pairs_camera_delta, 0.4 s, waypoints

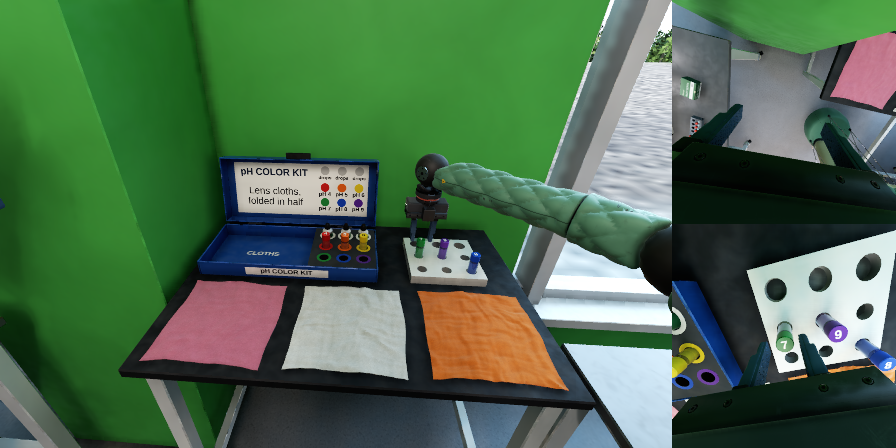R 254 38 933, 0 87 50, 100 4 -5, 41. L -634 -37 530, 0 87 50, 100 4 -6, 110. Base. Camera 1393, 0 -87 -50

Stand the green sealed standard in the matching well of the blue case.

R: position x=+0 y=+25 z=+14 rotation rx=+0.1 ry=+0.1 rz=-0.1 | L: position x=-1 y=+0 z=+1 rotation rx=+0.0 ry=+0.0 rz=+0.0 | base forward=+0 left=+0 turn_left=+0.0
